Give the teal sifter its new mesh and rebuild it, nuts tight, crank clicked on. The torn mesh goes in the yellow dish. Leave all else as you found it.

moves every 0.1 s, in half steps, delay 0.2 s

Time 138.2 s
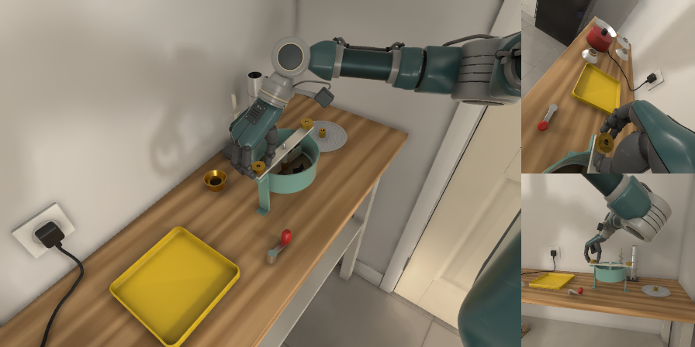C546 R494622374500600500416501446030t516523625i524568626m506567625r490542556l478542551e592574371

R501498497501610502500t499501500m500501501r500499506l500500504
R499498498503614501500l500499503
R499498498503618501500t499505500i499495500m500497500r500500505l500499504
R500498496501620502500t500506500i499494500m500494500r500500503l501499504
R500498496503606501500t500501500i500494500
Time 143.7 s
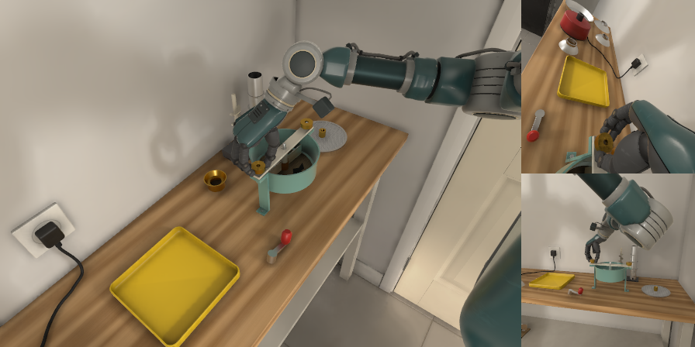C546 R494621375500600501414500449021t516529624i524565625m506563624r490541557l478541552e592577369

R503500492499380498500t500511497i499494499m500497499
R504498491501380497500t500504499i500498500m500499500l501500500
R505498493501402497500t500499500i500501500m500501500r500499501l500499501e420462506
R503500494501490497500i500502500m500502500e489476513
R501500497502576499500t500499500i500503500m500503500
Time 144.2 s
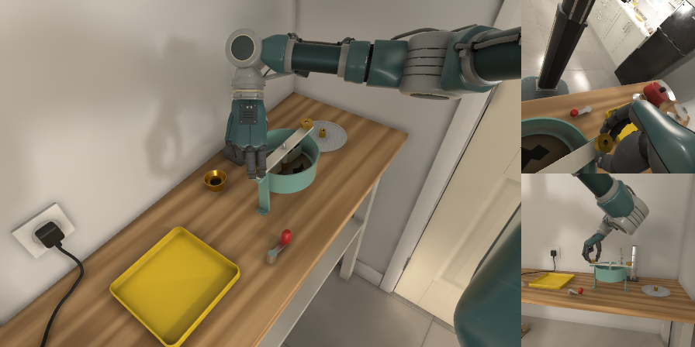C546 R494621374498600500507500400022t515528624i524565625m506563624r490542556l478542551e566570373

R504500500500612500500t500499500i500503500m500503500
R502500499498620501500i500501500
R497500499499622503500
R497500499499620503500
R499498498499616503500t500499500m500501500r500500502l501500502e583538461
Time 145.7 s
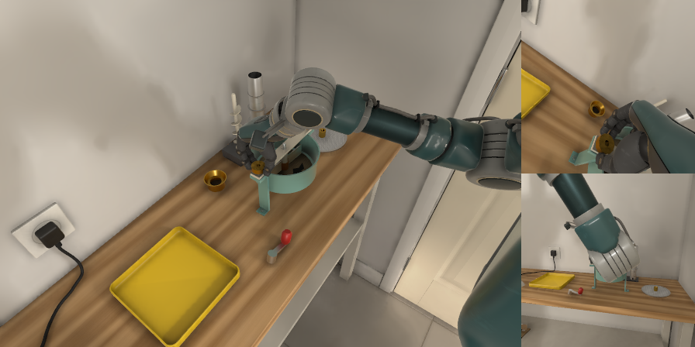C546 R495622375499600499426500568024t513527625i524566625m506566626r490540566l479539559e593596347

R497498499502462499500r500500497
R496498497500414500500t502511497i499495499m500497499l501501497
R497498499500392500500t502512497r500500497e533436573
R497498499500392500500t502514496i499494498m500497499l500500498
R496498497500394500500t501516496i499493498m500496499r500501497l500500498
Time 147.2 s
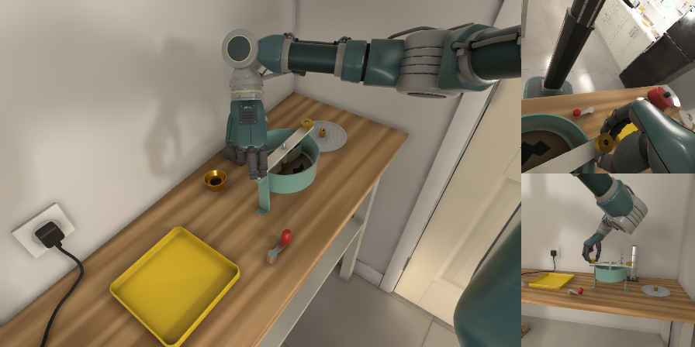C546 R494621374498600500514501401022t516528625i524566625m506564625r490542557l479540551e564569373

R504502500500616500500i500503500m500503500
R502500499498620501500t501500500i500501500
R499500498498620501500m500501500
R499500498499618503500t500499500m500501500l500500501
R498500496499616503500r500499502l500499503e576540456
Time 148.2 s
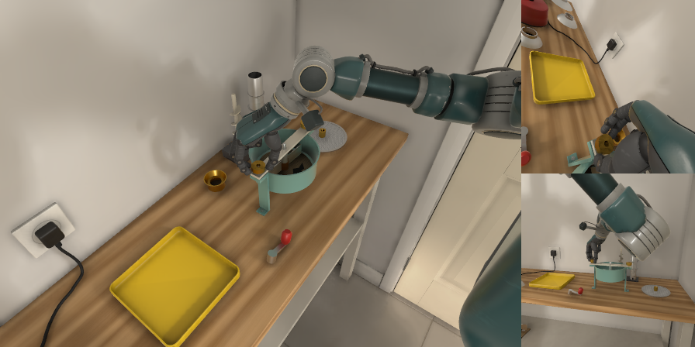C546 R494621374500600499400500503030t515524625i524569625m506569625r491540562l479539555e598584360

R502498499503620501500r500500502
R501498497503622501500t500504500i500497500m500498500r500500502l501500501
R501498497502622499500t500505500i500495500m500496500
R503498496502610499500t500505500
R503498496502566499500t501500500i500496500m500496500
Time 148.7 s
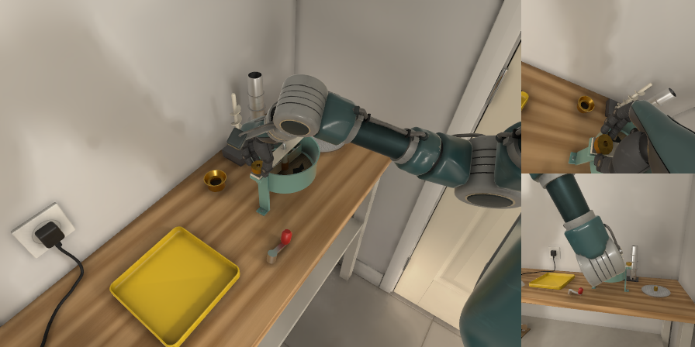C546 R495621375498600499457500590029t515525624i524568625m506568625r490540565l478539559e584600339

R503498496502524499500t502505499i499499500m500499500
Rt502511497i499496498m500497498r500500497l500500498
Rt502518495i499494498m500495498
Ri499493498r500500497l501500497
Ri499492498r500500497
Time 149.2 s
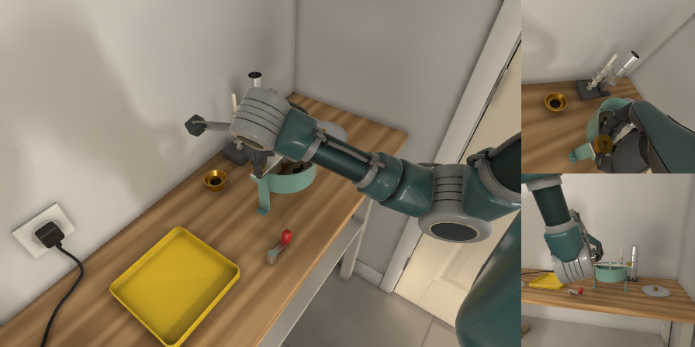C546 R496621374499600500507500600024t514527625i524565625m506565625r490540566l479539559e570603330

R500498500500470500500m499495498l501501498e530496523
R498500501501422497500r500500497l500500498
R498500501501392497500t503516496r500500497l500500498
R497500499500382500500
R497500499498380501500r500501497l500501498
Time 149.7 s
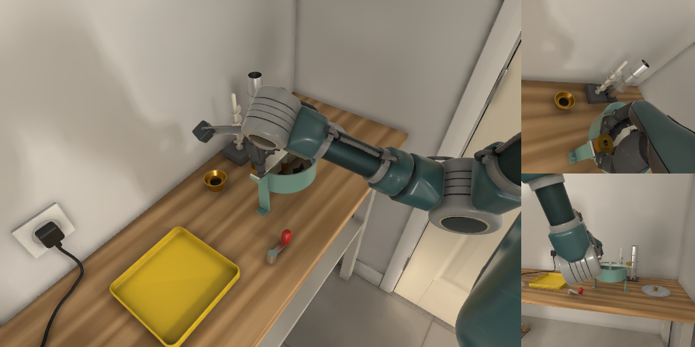C546 R495621374500600500481500598021t514528624i524565625m506564624r490540561l479540555e578602335

R496500497500380500500
R496500497500384500500
R498500496498390501500t500516496i499492498r500501498l500501498
R498502496498392501500
R498502496500392500500
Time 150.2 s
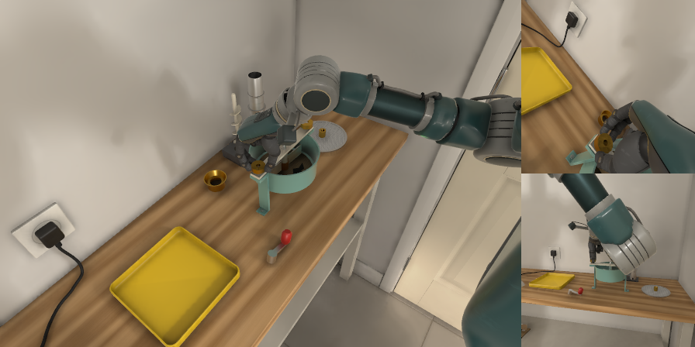C546 R495621375500600501403500526021t516528624i524565625m506563624r490541557l479540553e598588356

R498502496499390498500t500516495r499502499
R499502494499386498500
R499500494499382498500
R501500493499380498500e398464524
R503500492499380498500
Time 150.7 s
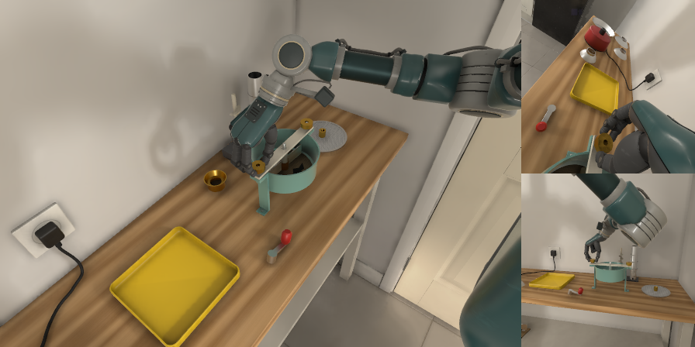C546 R494621374500600501428500430021t515528624i524565625m506564624r490543556l478541551e587576370

R503500494499380498500
R503496494501394497500
R503492494501440497500e451472505
R504484495501480497500e483474511
R504474495e496474513
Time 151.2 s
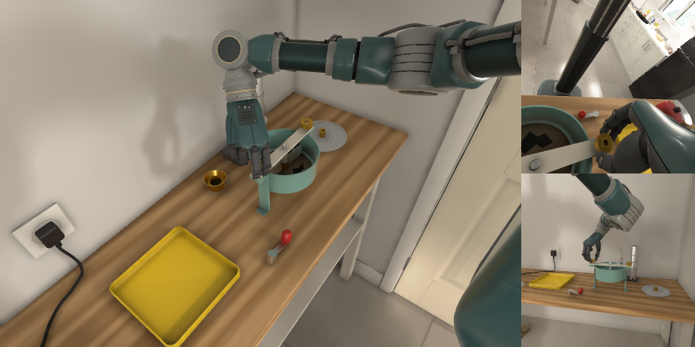C546 R494620374498600500528501404021t514529624i524565625m506564624r490543556l478541551e561568373

R502472495e498474514
hold
R498494496
hold
Rt502515496i498491497
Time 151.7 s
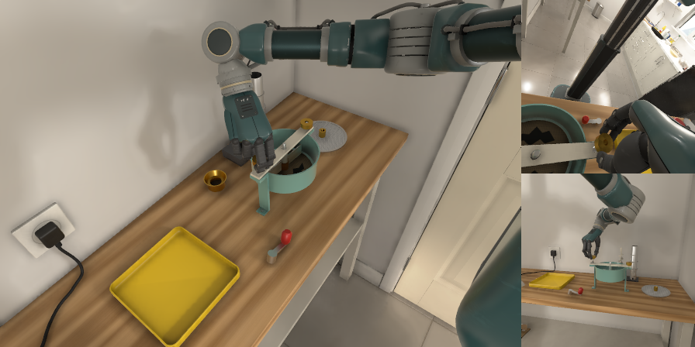C546 R495616373499600501536501407021t513529624i524565625m506564624r490543556l478541551e560562376

R501494497500506500500
R505484497498524501500
R513474500498540501500
R527472504500554500500
R538478507500564500500
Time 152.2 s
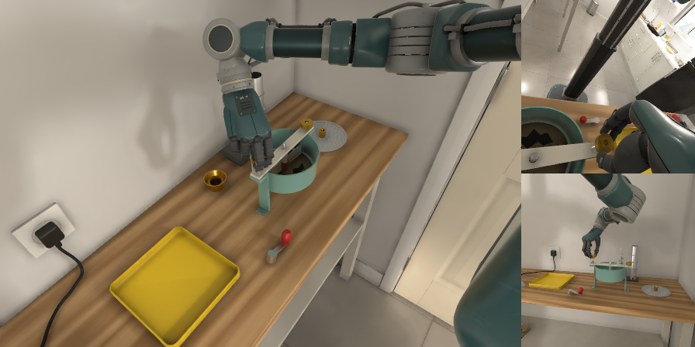C546 R495614373499600500529500404021t513529624i524565625m506564624r490543556l478541551e562562377

R543486509498568501500
R546494510498568501500e602498501
R547498507498566501500
R548498509500566500500
R546500510500566500500
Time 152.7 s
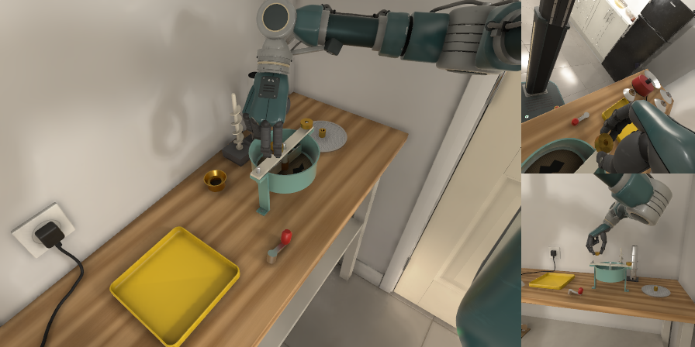C546 R505609376499600500471500404021t514529624i524565625m506564624r490543556l478541551e586563379

R546500510498566501500
R548498509498566501500
R548498511501566502500
R548498509501566502500
R548498509498566501500
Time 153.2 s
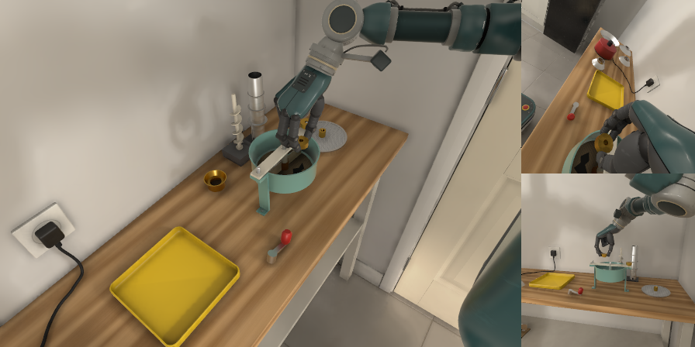C546 R518609380500600499420499440021t514529624i524565625m506564624r490543556l478541551e613558374

R546498510498566501500
R546502510500568500500
R542510507500568500500
R539518505498566501500
R530530500498564501500
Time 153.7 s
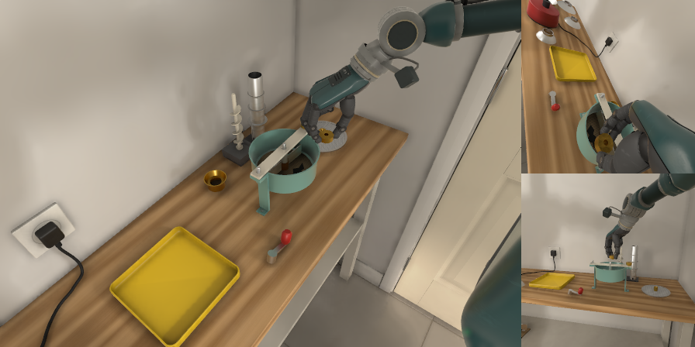C546 R531610384499600500400499500021t514529624i524565625m506564624r490543556l478541551e633543368

R521540501500566500500
R513544500500568500500e502548486
R509544500500568500500
R507546501500568500500
R505548502502568499500
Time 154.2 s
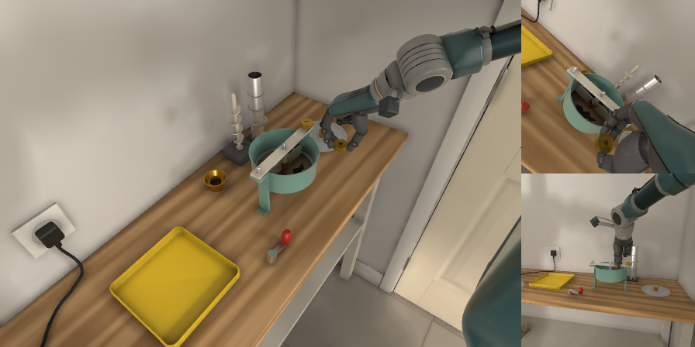C546 R538619385498600499419499559021t514529624i524565625m506564624r490543556l478541551e637543365

R504548500502568499500
R502548499500568500500
R502548499500568500500
R501550497502568499500
R501550497501566497500e442578462
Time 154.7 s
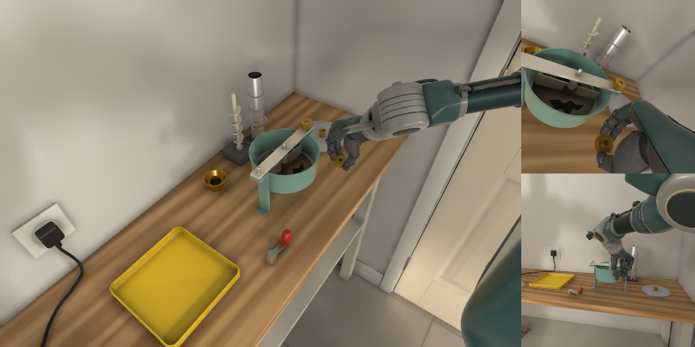C546 R540632386497600500470499595021t514529624i524565625m506564624r490543556l478541551e631567357

R499548498499566498500e437570465
R499548498500568500500e434566464
R499548498502568499500e431560464
R499546498501566497500e429550467
R498544496499556498500t502509498i499493498m500497499
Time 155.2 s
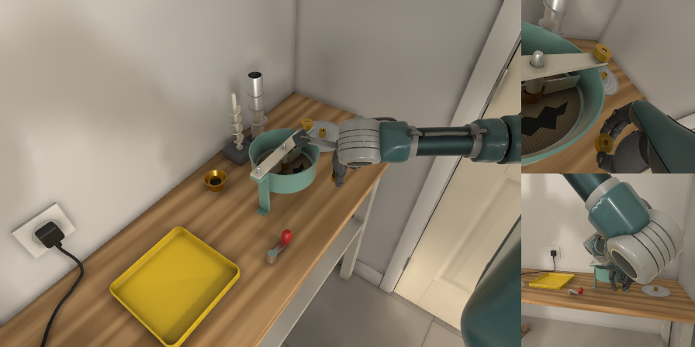C546 R541645387497600502533499594021t514529624i524565625m506564624r490543556l478541551e615588346

R498536496500532500500t500502500i500498500m500499500
R500526496t500499500i500501500m500501500
Rt500499500i500502500m500502500
R501502497t500499500i500502500m500502500
Rt500498500i500503500m500503500
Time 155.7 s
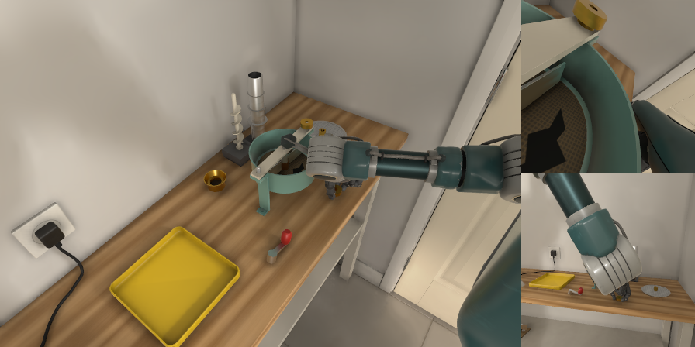C546 R540656386499600502567499574024t514527624i524566626m506565625r490543556l478541551e603597340

Rt500493500i500506500m500507500r500499502l500499501
Rt501493500r501496504l501497503
Rt501495500m500505501r500499505l501498505
R499496498r500499503
R499486498t501500500r500501505
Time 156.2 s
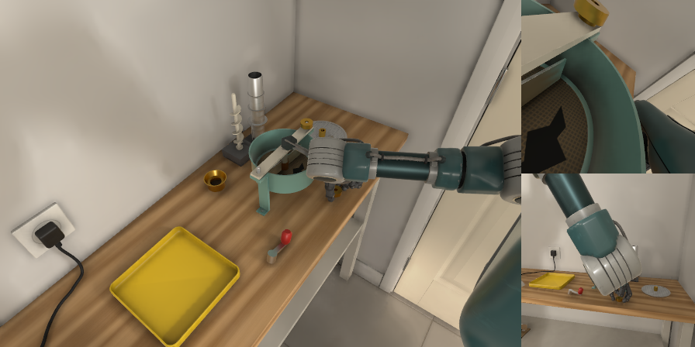C546 R541657386499600502567499575036t514521624i524572625m506572625r490542557l478540552e603597340

R499472498t501499500i500501500m501501500l500501503
R499446498500490500500l500500504
R499422498499480498500i500501500r500500502l500500502
R498408501499474498500l500500501e530468536
R494402505500474500500r500499501l501500501e527464543
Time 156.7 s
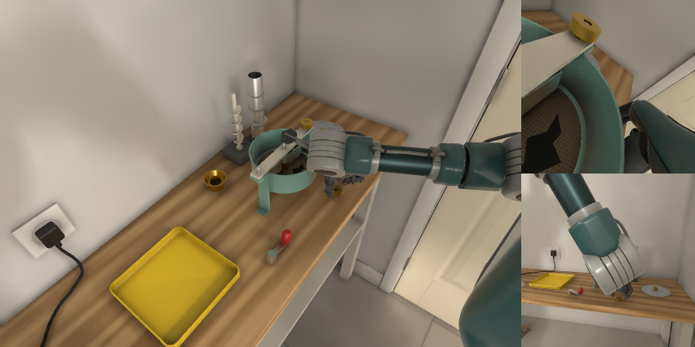C546 R540650387499600502564499577040t515519624i524574625m506574625r490541564l478539558e604596341

R489402513497474499500r500499501
R483406520497472499500
R474416536499472498500
R463432551499474498500
R453458565500474500500
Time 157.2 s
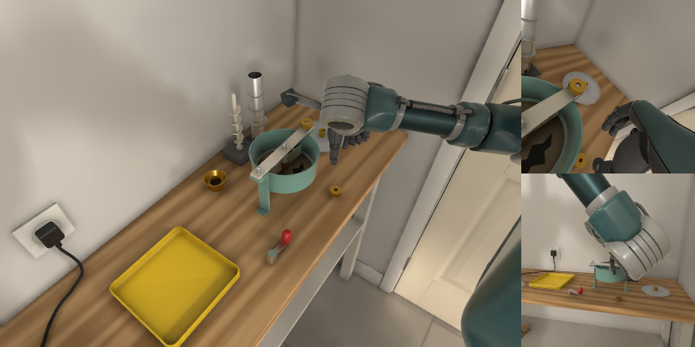C546 R538624390499600501543500590041t515519624i524575625m507575625r490540566l479539560e609588352

R448484572500474500500e470476538
R455496562500478500500
R468498546500484500500
R482500523501490502500
R494500505
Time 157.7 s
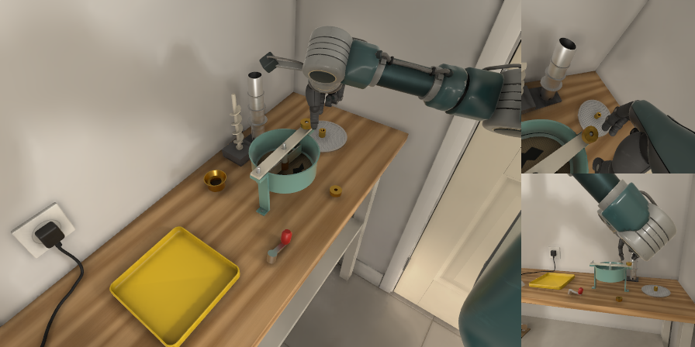C546 R526614407500600500520500598041t515519624i524575625m507575625r490540566l479539560e601581362

hold
R501498497502500499500
hold
R498500496t500502500i500497500m500498500
R497510495t500504500i500498500
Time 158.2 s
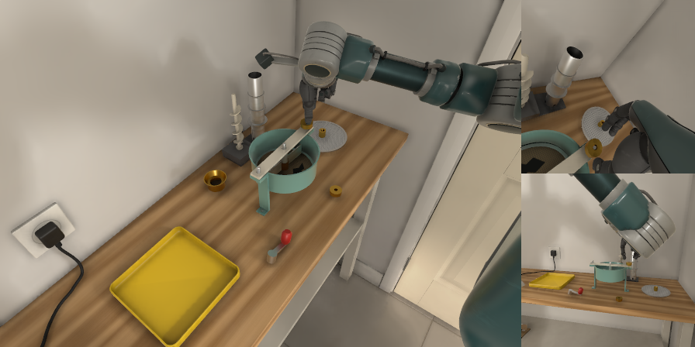C546 R524614411499600500516500599041t515519624i524575625m507575625r490540566l479539560e600581363

R496522493t500502500
R497530495t500506500i500495500m500494500
R498534496t500510500m500490500
R500524496t500504500i500495500m500495500
Rt500504500i500495500m500495500
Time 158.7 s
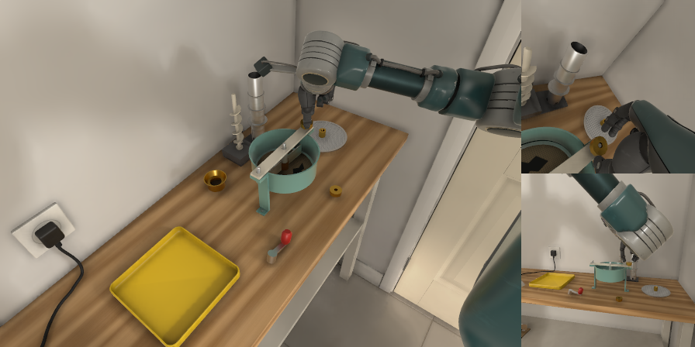C546 R523619410500600500516500599034t515522624i524572626m507571625r490540566l479539560e599582362

R499500498t500499500i500495500m500500499
Rt500506498i499498499m499496498l500500499
R500500496500496500500t501513497i499497499m499494498r500500497l500500497
R500500496500460500500t501513497
R499498498500416500500i500496499r500500497l501500497e580448519
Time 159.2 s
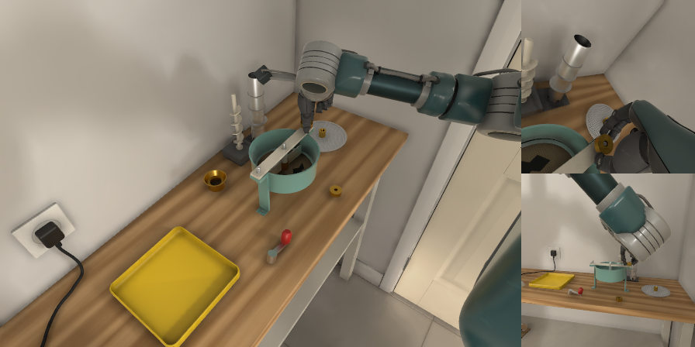C546 R523622410500600500516500599024t515526625i524565626m506566625r490540566l479539560e599583361

R500498500500394500500t500511497i500496499r500500497l501501497
R500498500500392500500t500513497i499495499m500493498r500500497
R497498499500402500500t499514496i499494498m500493497r500500497l500500498
R497498499501412502500t499515495r500500497l500500498e533430528
R500498500499418503500l500500498
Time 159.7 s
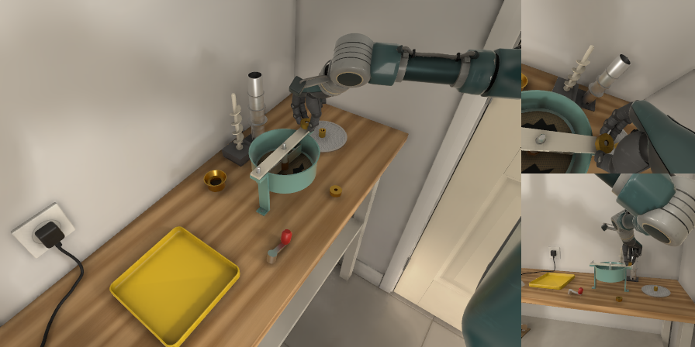C546 R523622410500600500446500584022t517529624i524565625m506565625r490540561l479540555e616570365

R500498500498424501500r500501498l500501498
R498498501500428500500
R498498501501428502500
R496498502501422502500t498515496i499495499r499501499l500501499
R496498500500416500500
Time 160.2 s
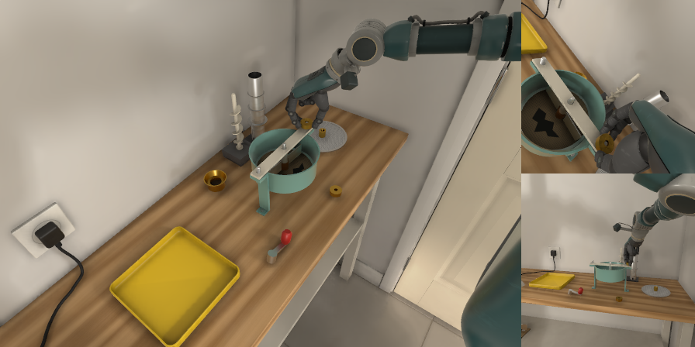C546 R522622410500600500403500524021t517528624i524565625m506564625r491541558l479541552e619558371

R495498498500408500500
R495498498500398500500t497515496r500501499
R494496497500392500500
R495496496499390498500t497514496
R496496493501388497500t498507498i500497499m500497499e386478523
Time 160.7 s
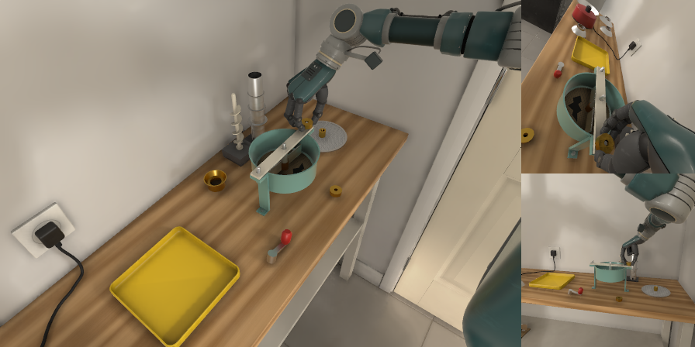C546 R522622410499600500417499445021t517529624i524565625m506565625r490542556l478542551e603562376

R496496493501388497500t501500500i500501500m500499500e392470518
R497494495499448498500t500499500m500501500r500499500
R498496496500542500500t499499500i500502500m500502500
R501498497501600502500t498499500i500502500m500503500
R504498498499616503500
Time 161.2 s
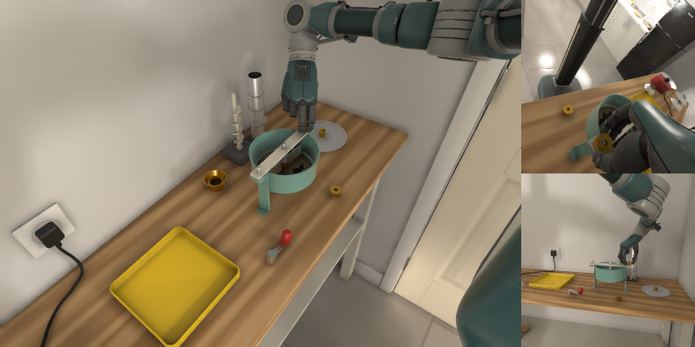C546 R521622410499600500488500401025t519526624i524567625m506565625r490542556l478542551e579558381

R502498499499618503500e610502477
R499498498499616503500
R499498498499606503500m500501500r500499502l500499501
R501498497499592503500t499500500r500500503
R500498496501582502500r500499503l500498505e549494481
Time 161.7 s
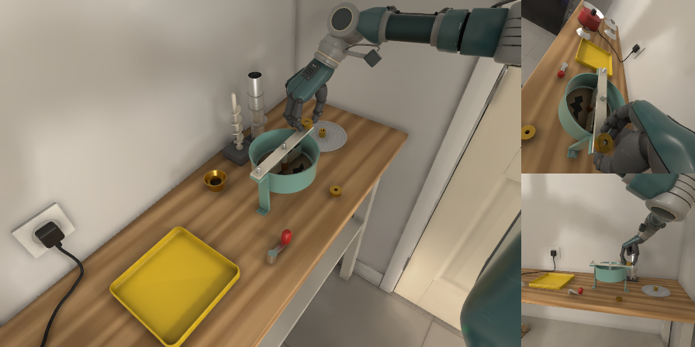C546 R522622411500600500409500459028t517525625i524569625m506567625r490541556l478542551e607560375

R497498495501578502500e535520473
R497498495502578504500t499500500r500500502e521548462
R497498495501578502500r500500502l501500502e504574451
R499500494500584500500e484586447
R500500496500594500500r500500502
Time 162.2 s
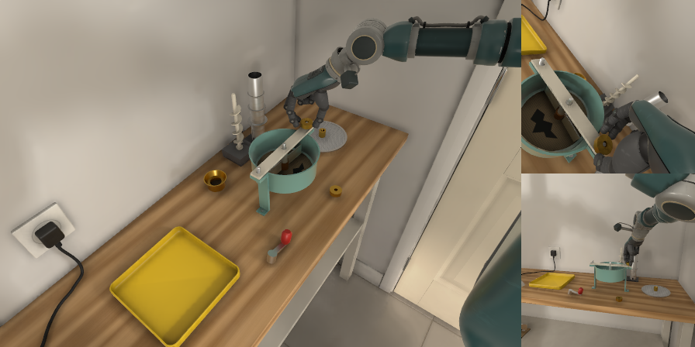C546 R522622411499600500407499537029t516524625i524569625m506568625r490540560l478539556e620563368

R501500497502604499500i500497500m501497500r500500505l500500503
R501500497502612499500i500495500m501496500
R500498496502602499500t500501500
R500498496501560497500t500502500i499500500m500501500
Rt500507498i499499499m500499499r500500499l500500499
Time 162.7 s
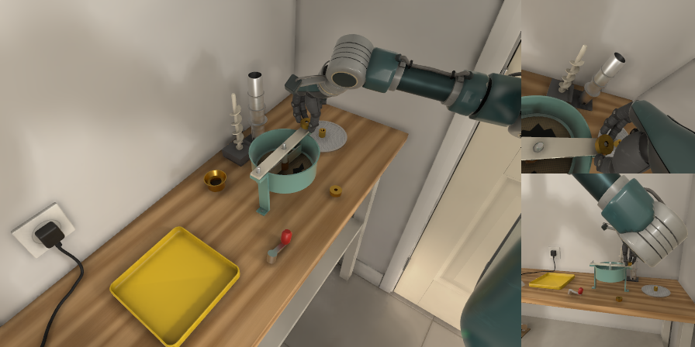C546 R523622411498600500473499596027t515524625i524566625m506566625r490540565l479539559e608584356

Rt501513497i499496499m499495498r500500497l501500497
R501498497500500500500t501511497
R499498498500486500500t500511498i499495499r500500497l501501497
R499500498499440498500t500512497i499494498r500500497l501500498
R499500498499402498500t500511498i500495499r500500497l500500498
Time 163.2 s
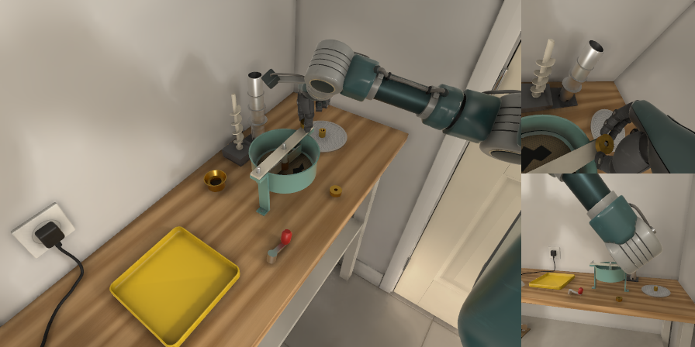C546 R523622410499600500499500600023t516527624i523565625m506565624r490540564l479539557e601589354

R500500500500390500500t500513497i500495499r500500497l500500498
R500500500500392500500t500515496i499494498m500495498r500500497l500500498
R498498501500402500500l500501498e537422544
R498498501501414502500r500501498l500501498
R499498503501418502500l500501498
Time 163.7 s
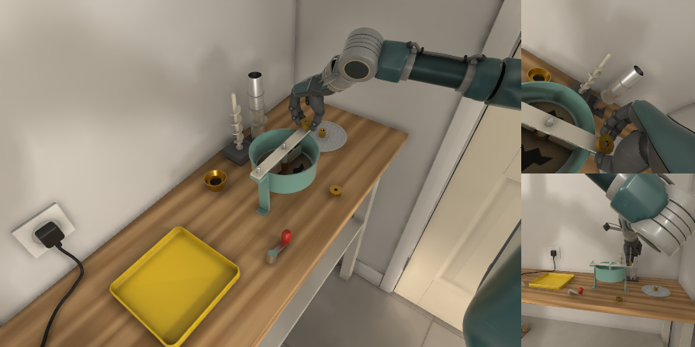C546 R523622410500600500426500568022t516527624i524564625m506565624r491540559l479540554e617574362

R496498502500418500500
R496498502500416500500m500496499r499501499l500501499
R496500500500410500500
R495500498500396500500
R495498496500384500500t497514496r500501499
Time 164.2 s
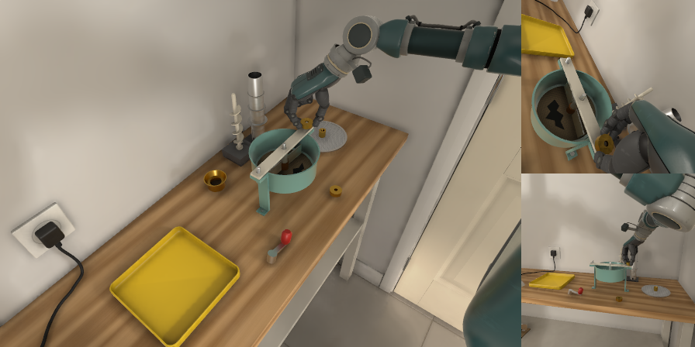C546 R522621410500600500400500494022t517527624i523565625m506564624r490541557l478541551e614566370

R495498496499380498500e383484536
R496498493499380498500t498508498i500495499m500498500
R496496493499380498500t500501500i500499500m500499500r500499500
R497496495499416498500t501499500i500501500m500501500
R497496495499508498500t501498500i499502500m500502500
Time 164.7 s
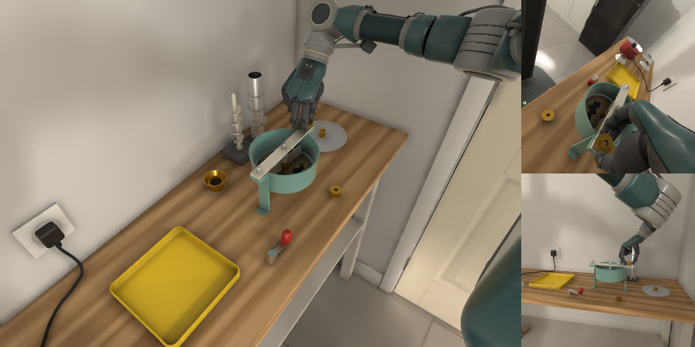C546 R522621410499600500455500411022t516528624i524565625m506564624r490542556l478542551e588564378

R503498496500584500500m500503500e574514491
R508500498500614500500i500501500
R504500498501620502500
R498500496499620503500i500499500
R497498499499614503500
